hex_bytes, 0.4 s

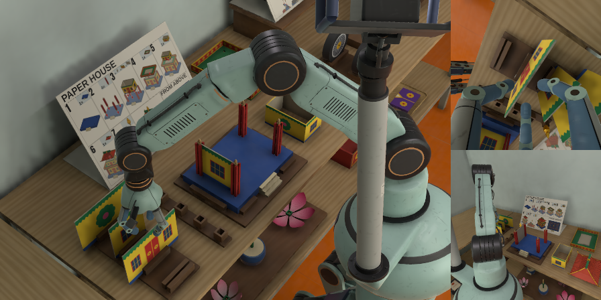R -184 1243 939, 3 100 -3, -79 5 62, 42, tips 0 -29 147, 25 15 147, -25 15 147. Base. Camera 1394, 0 72 69, 100 0 0

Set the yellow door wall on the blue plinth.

7F57FF8AB800800800C8F8008478007BE7D97FD8357DA801800800800
